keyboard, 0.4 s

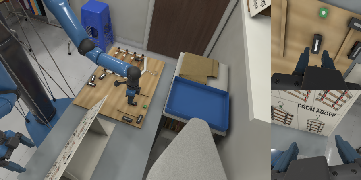R -372 744 219, 47 88 -13, 6 -17 -98, 94. L 47 859 606, 0 100 0, -25 0 -97, 32. Base. Camera 920, 7 78 62, 100 -8 0

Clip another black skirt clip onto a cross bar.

L> a1 f24
